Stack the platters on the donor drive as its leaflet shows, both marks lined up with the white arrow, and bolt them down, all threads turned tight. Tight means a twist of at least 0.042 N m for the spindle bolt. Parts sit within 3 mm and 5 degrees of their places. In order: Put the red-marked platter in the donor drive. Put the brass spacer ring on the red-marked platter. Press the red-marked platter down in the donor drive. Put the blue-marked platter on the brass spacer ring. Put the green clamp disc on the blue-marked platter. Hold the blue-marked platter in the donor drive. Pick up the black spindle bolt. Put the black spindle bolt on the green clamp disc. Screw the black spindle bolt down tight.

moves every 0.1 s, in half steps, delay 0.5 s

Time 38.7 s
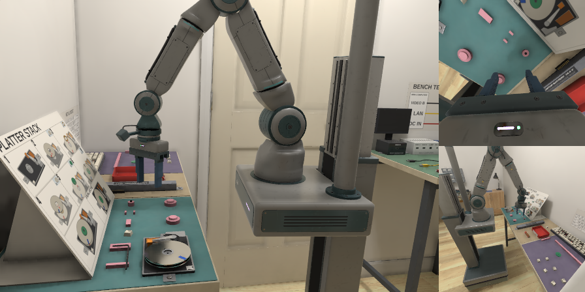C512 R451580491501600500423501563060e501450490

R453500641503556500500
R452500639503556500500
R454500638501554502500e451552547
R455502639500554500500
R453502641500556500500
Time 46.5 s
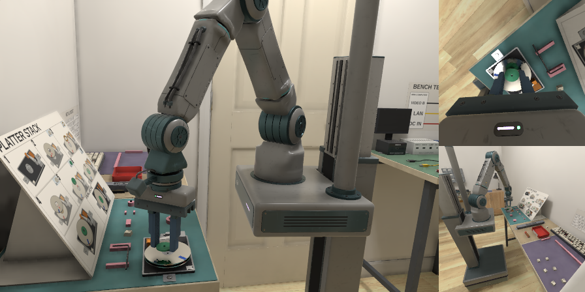C512 R475587408500600501406500535032e510459448

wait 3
R502502506
R504504512
R506506515
R505506514
R504506509
R503504508
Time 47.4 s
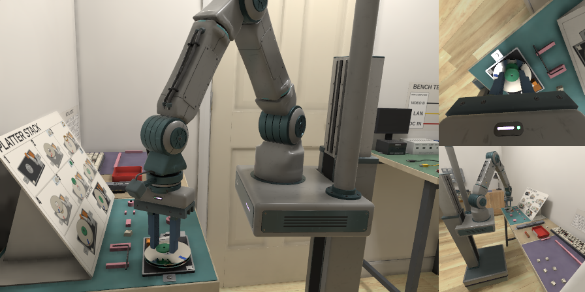C512 R475587408500600501406500535032e510459448

R502506506
R501506504
R500506500
R500506500
R500508500
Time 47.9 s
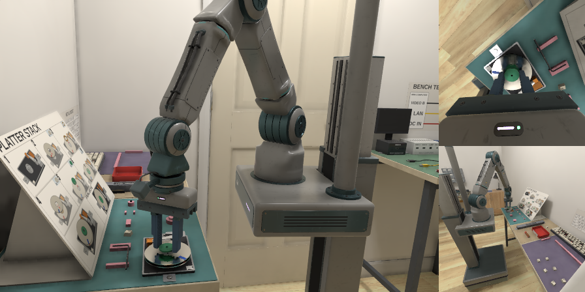C512 R476589411500600501406500535032e510458449

R500508500
R500504500
hold
hold
R500502500498500501510
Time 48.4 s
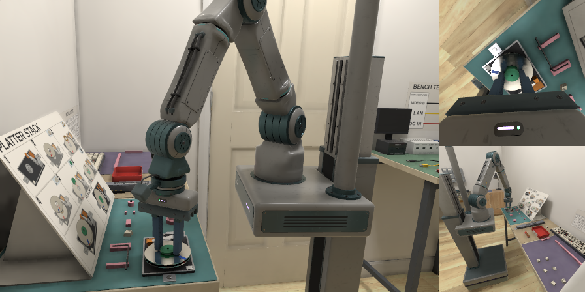C512 R477590412500600501406500535032e509459449

R500500500
R500500500500500500500
R500498500
R500490500
R500478503
R494466512500496500500
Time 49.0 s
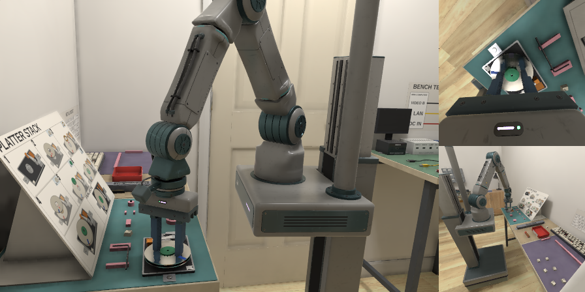C512 R477591412500600500406500535042e509459449

R487462525500492500486
R471466555500486500500
R457474583500478500500
R444486608500470500500
R438494617500462500500
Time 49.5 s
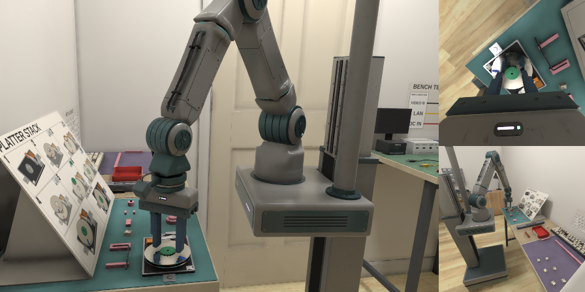C512 R476587412500600501406500534042e511457451

R435498619500460500500
R438500620500458500500
R438500620500458500500
R437500623500458500500
R438502620500458500500
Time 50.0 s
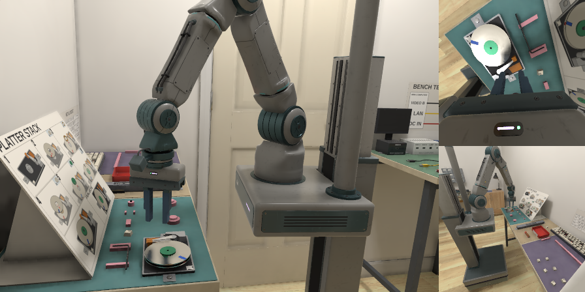C512 R465581434500600500401500512028e507452467

R440506613501458502500e471510557
R451510595501458502500
R463512573501460502500
R475514549500464500500
R483518530500470500500
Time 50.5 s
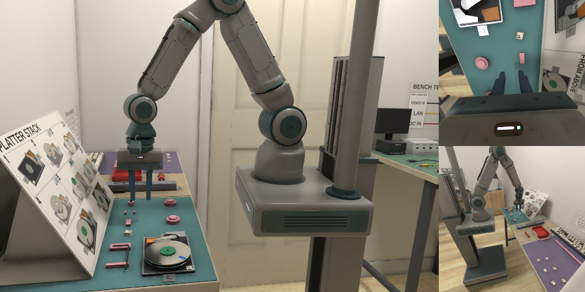C512 R450581465501600499403501475028e498452485

R491516514500478500500
R496514505501488502500
R498508501501494502500
hold
hold
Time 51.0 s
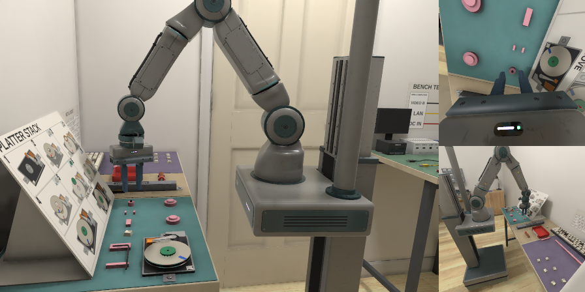C512 R441585482501600499417500445028e492456496

hold
hold
hold
hold
hold
hold
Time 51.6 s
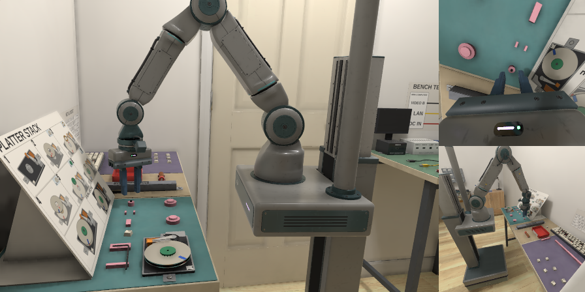C512 R441587483500600500420500440028e490457496

R501512502500500500488
R501526502
R500530500
R500522500
R500514500
R500510500
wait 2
R500500500500500500484
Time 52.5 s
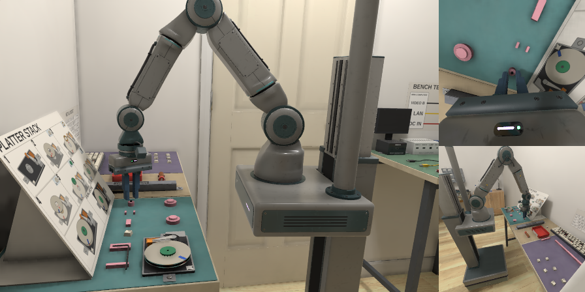C512 R441592483500600500420500440016e487459496

R500500500
hold
hold
hold
hold
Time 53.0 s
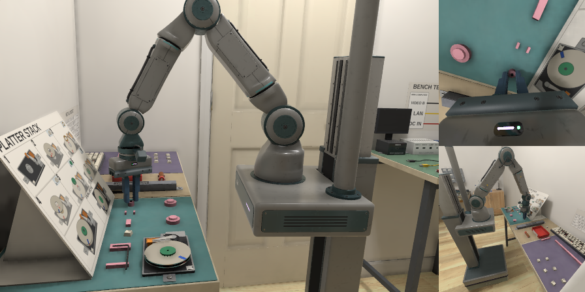C512 R441593483500600500420500440005e486460496

R500490500
R502478499
R504462492500494500500
R512456479500486500500
R525456451500468500500
R542464420500450500500
R554478396500430500500
R560488384500416500500
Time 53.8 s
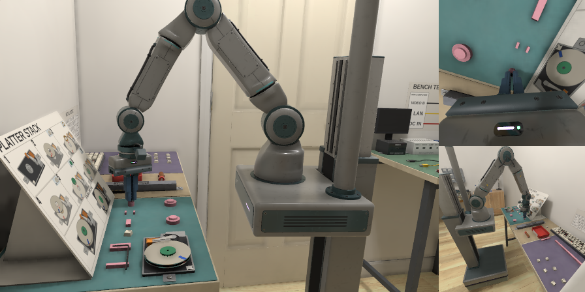C512 R441590483500600500420500440005e489458496

R564496379499410498500
R564498379499408498500
R564500379500408500500e498508454
R562500380500406500500e494512449
R562502380500406500500
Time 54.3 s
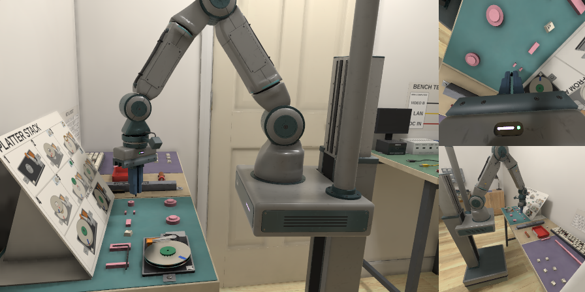C512 R450581465500600500452500412005e496453491

R558502388499408498500
R550506404497408500500
R539506425497410500500
R527510449498420501500
R517510467500434500500e463530498
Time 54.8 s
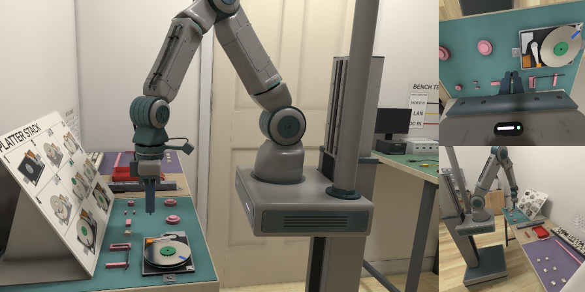C512 R465581434500600501533501406005e495455479

R511512482500454500500e458532511
R504510492499472498500e462528516
R502508499e479516508
R500502500500496500500e492506503
hold
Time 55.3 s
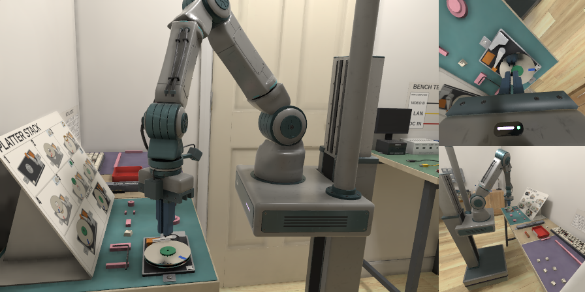C512 R476583414500600500590500456005e488462473

hold
R500500500
hold
hold
hold
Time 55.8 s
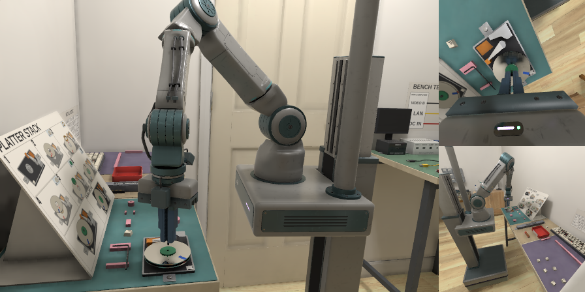C512 R477584412501600500596499473005e483466475

hold
R500502500
R499506498
R499508498
R500508500
R500506500
R500506500
R500508500
R500508500
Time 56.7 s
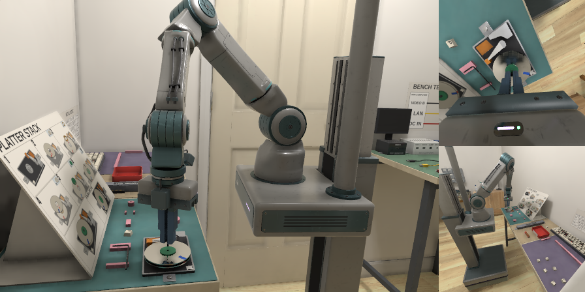C512 R476585411501600500596499473005e482466475

R500508500
R500508500
R500508500
R500508500
hold
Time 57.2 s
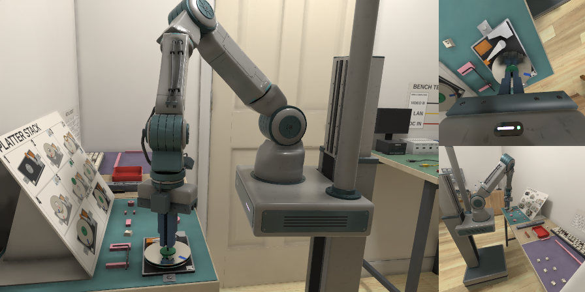C512 R476587411501600500596499473005e482467474

hold
R500500500500540500500
R501500502500580500500
R501500502501606502500
R501500502501616502500
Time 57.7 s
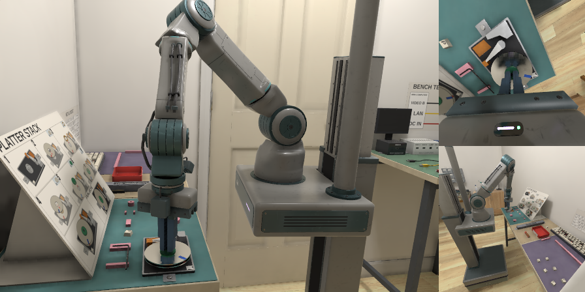C512 R476589411501600500596499473005e481468473

R501500502500622500500
R501500502500622500500
R501500502502622499500
R501500502502622499500
R501500502500622500500
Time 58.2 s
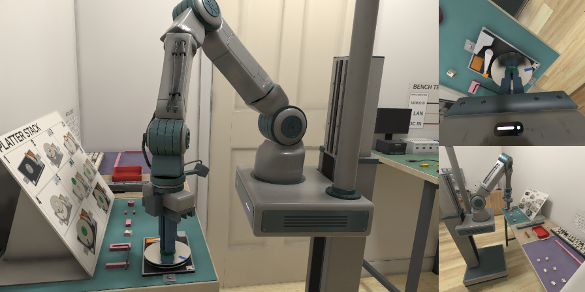C512 R476589412500600500558500418005e487464468

R501500502500622500500
R501500502500624500500
R501500502502624499500
R501502502502622499500e536494468
R501502502500622500500
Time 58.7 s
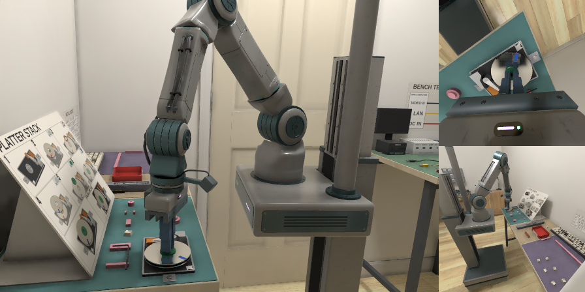C512 R476589412500600500454500411005e496460461

R501502502500622500500
R501502502500622500500
R501502502499622498500
R501500502500622500500
R501500502502622499500
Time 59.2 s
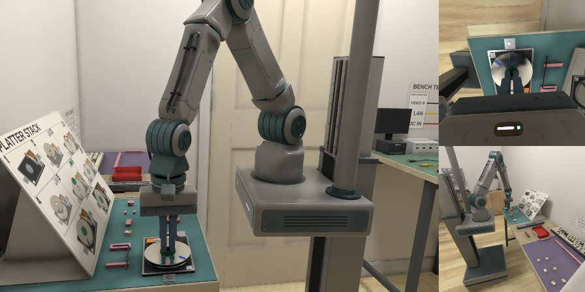C512 R476589412500600500400500500005e505458453

R501500502502622499500
R500500500500622500500
R500500500500622500500
R500500500500622500500e539510468
R500500500500622500500
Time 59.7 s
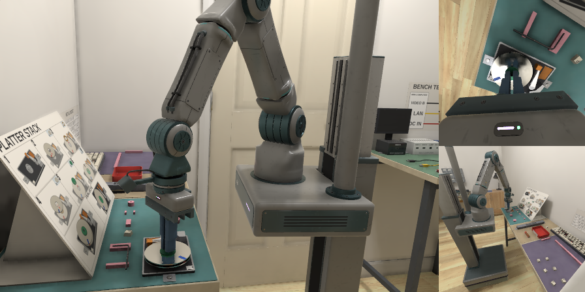C512 R477589412500600500454500589005e514458446

R500500500500622500500
R500500500500622500500
R500500500500622500500
R500500500500622500500
R500500500500622500500
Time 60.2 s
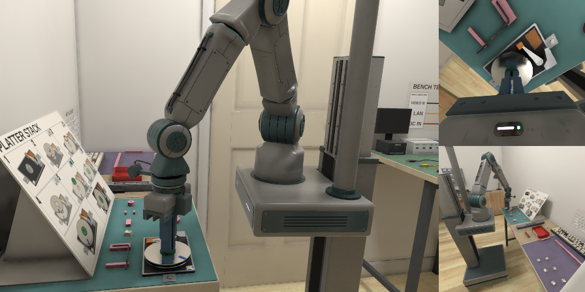C512 R477589412500600500557499582005e522460439

R500502500500624500500
R500502500501622502500e542528463
R501502502501620502500
R501500502500612500500
R501500502500600500500
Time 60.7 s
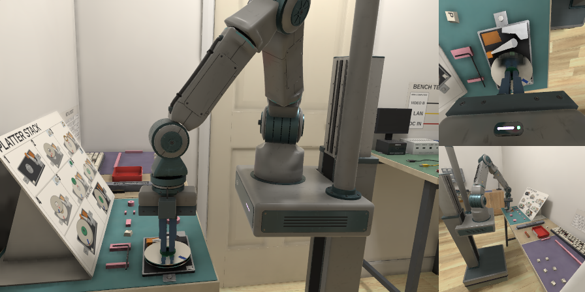C512 R476589412501600500599499487005e531464431

R500500500500568500500
R500500500500536500500
R500500500500514500500
hold
hold
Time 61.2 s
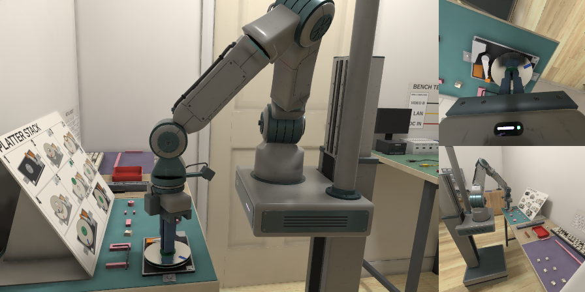C512 R476589412500600500540500409005e540471423

R501500502499500498510
R503498500499492498509
R501498502500460500500e493492508
R501500502501422502500
R500500500500394500500
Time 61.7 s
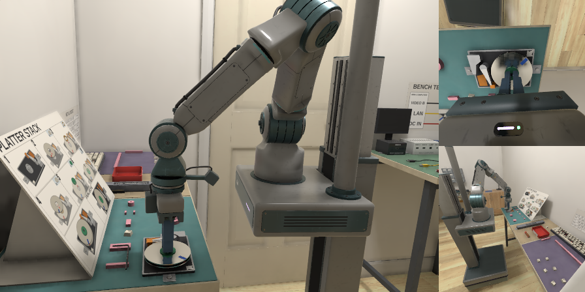C512 R476589412500600500524500403005e542472422

R498500501500382500500
R498500501500378500500
R501500502500376500500
R500498500500374500500
R500498500500374500500
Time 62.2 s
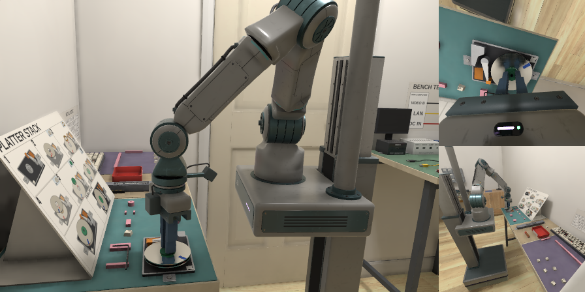C512 R477589412500600500566500425014e538469425

R500500500500376500500
R500500500500376500500
R498500501500376500500
R500498500500376500500e469490526
R500500500500376500500
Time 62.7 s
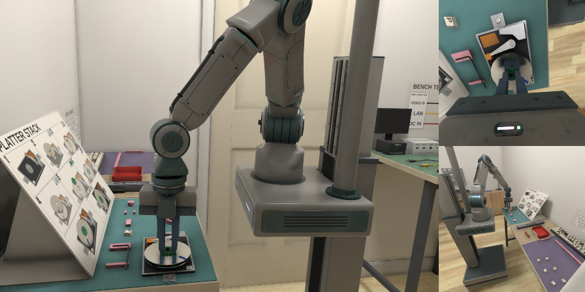C512 R477589412500600501597500525014e528463434

R500500500500376500500
R498500501500376500500
R500500500500376500500
R501500502500376500500
R500500500500376500500
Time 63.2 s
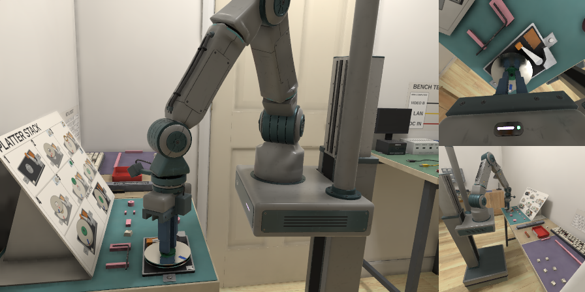C512 R477589412500600500520500598014e519459441

R500498500500376500500
R500500500500374500500
R501500502500374500500
R500500503500376500500
R500500500500376500500e472504523
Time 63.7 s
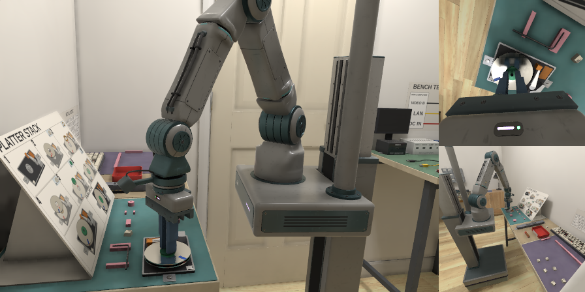C512 R477589412500600500421500562014e510458449

R500500500500376500500
R500500500500376500500
R498500501498376501500
R500500500498376501500
R503500500500376500500
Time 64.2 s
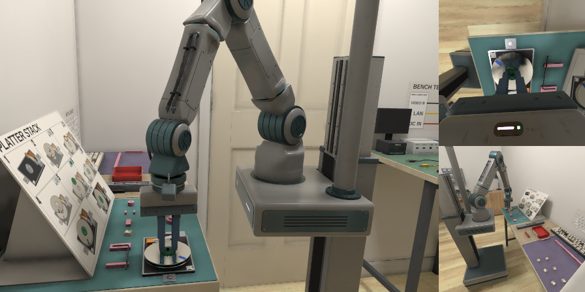C512 R476589412501600500410501457014e502459456

R500500500500376500500
R498500501500376500500
R500500500500376500500
R500500500500378500500
R500500500498386501500
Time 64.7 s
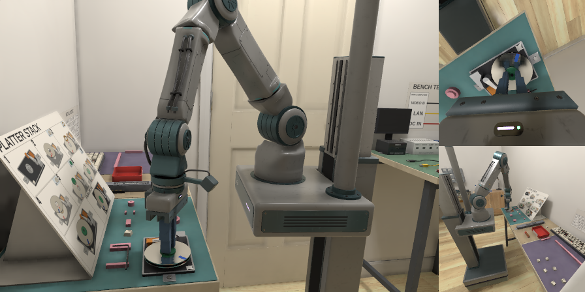C512 R477589412501600501499501400014e493462464

R500500500498398501500
R501500502500430500500
R500500500500464500486
R500500500500486500500
hold
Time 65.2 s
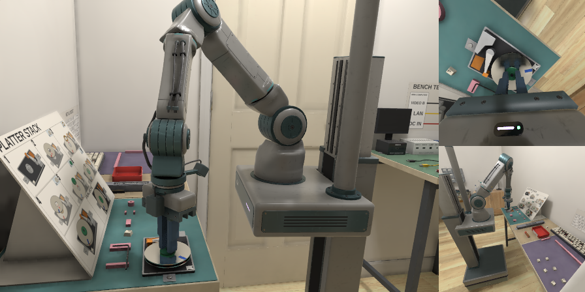C512 R476589412500600500588500452014e483467472

hold
hold
hold
R500500500499540498500
R500500500499582498500
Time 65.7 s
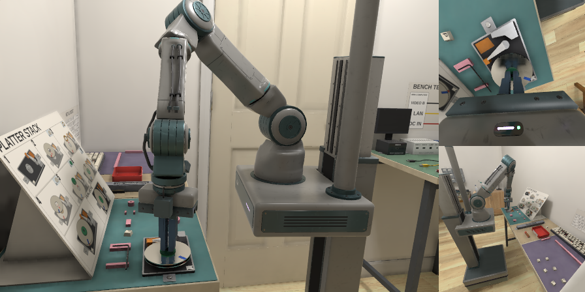C512 R477589412500600500599500485005e480469474

R500500500500610500500
R500500500502618499500
R500500500502622499500
R500500500500624500500
R498500501501626502500
R498500501503626500500
R498500501502624499500
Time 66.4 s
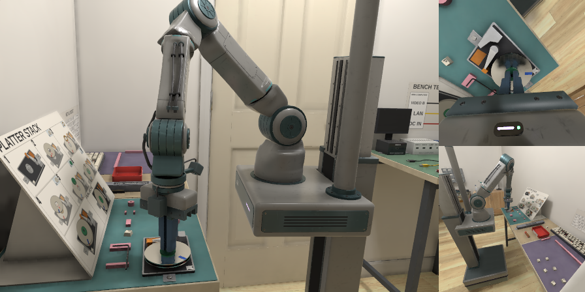C512 R477589412501600500574500433005e485465470

R498500501500624500500
R500500503500624500500
R500500503502624499500
R500500503502624499500
R500500503502624499500
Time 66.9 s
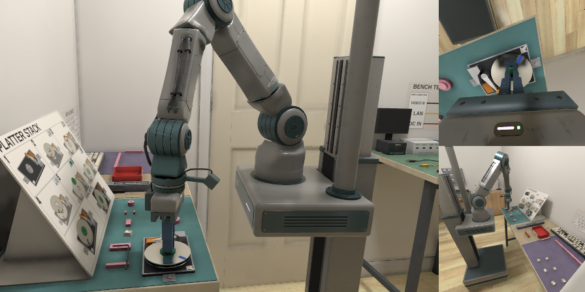C512 R477589412501600500473500404005e495461462

R500500503502624499500
R501500504502626499500
R502500503502626499500
R502500503502624499500
R502500503502624499500
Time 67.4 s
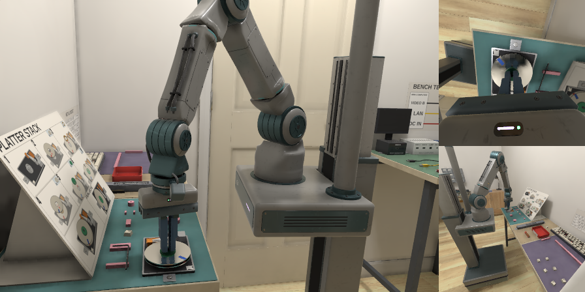C512 R477589411501600499402500481005e503459455

R502500503502624499500
R502500503502624499500e539506465
R502500503502624499500
R504500502502624499500
R503500500500624500500
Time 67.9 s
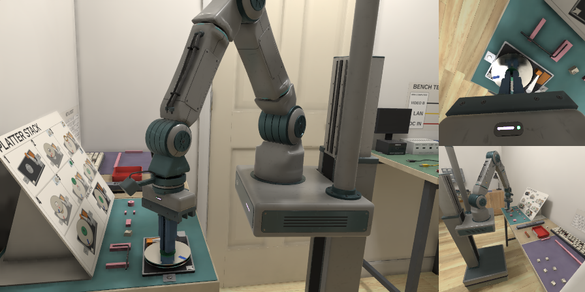C512 R476589412500600500440500580005e512458448

R503500500500624500500
R503500500499624498500
R503500500499624498500
R503500500500624500500
R502500499500624500500
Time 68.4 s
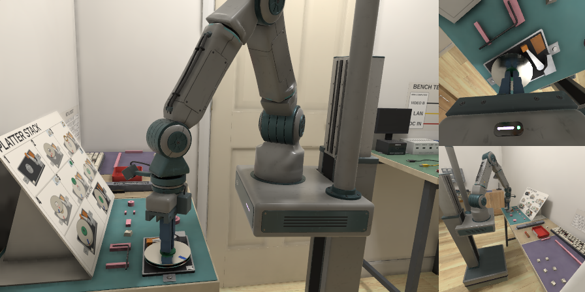C512 R476589412500600500545500589005e521460440

R500500500500624500500
R500500500500624500500e542526463
R500500500500624500500
R500500500500616500500
R500500500500600500500
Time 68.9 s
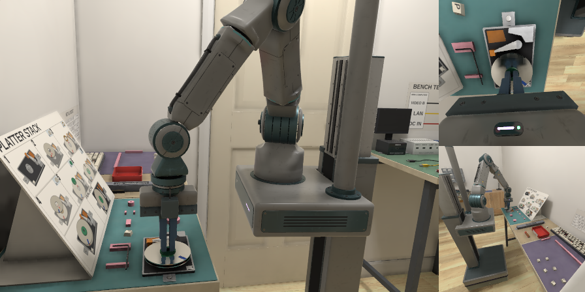C512 R476589412500600500600500499005e530464432

R500500500500568500500e526522478
R500500500500536500510
R500500500500514500509
hold
hold
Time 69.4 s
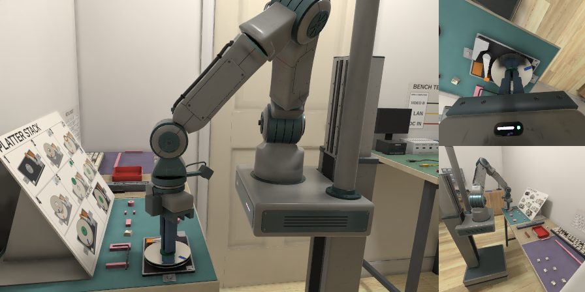C512 R477589412501600500548500412005e539470424

hold
hold
R500500500500462500500e494496505
R500500500500420500500
R498500501500392500500
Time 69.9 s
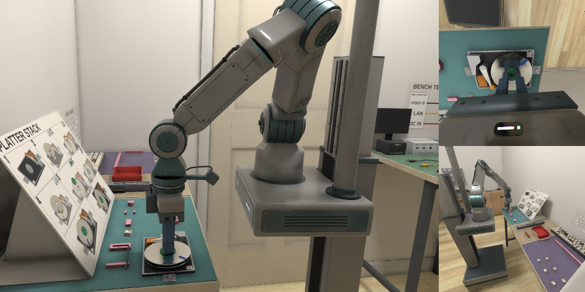C512 R477589412500600500525500403014e541472422

R498500501500382500500
R500500500500376500500
R500498500500374500500
R501498502500374500500
R501500502500376500500
R500500500498376501500
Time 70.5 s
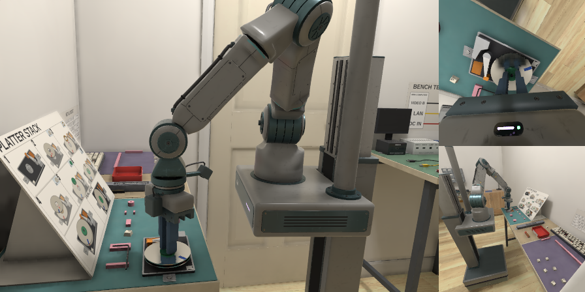C512 R476590412501600500580500440014e536468427

R498500501500376500500
R498500501500376500500
R500500500500376500500
R500498500500376500500e469492526
R500498500500376500500
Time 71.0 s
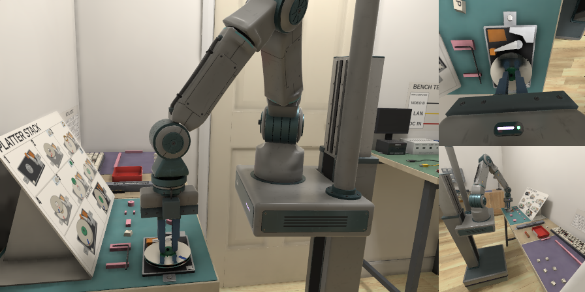C512 R477590412500600500589500546014e526462435

R502500499500374500500
R500500500500376500500
R500500503500376500500
R500500500500376500500
R500500500500376500500
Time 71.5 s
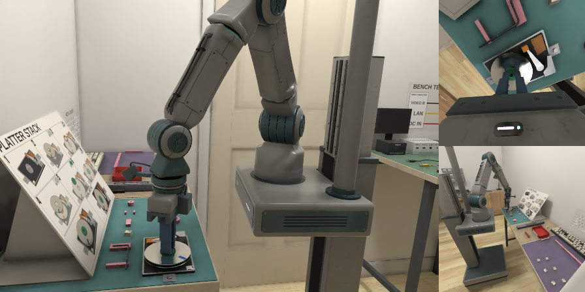C512 R477589412500600500499500600014e518459443

R500500500500376500500
R501500502500376500500
R501500502500376500500
R500500500500376500500
R498500501500376500500e470506523
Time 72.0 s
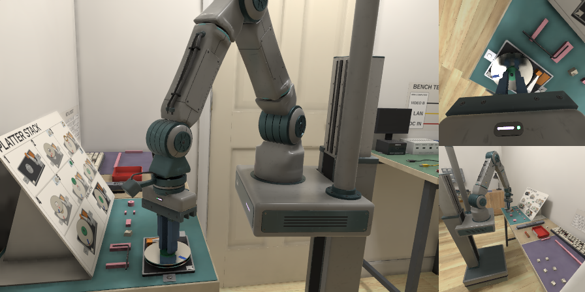C512 R477590412500600500410500543014e509459450

R498500501500376500500
R500500500500374500500
R500500500498374501500
R500500500498376501500
R501500502500376500500
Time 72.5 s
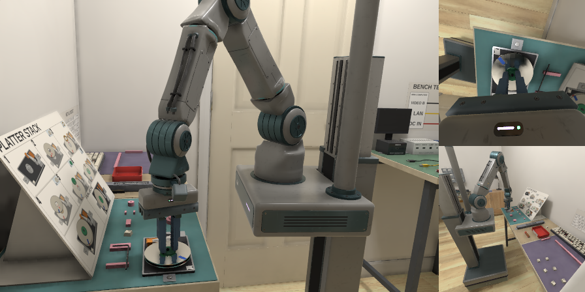C512 R476590412501600500421501438014e500460457

R500500500500376500500
R500500500500376500500
R500500500500378500500
R500500500500386500500
R500500500500400500500
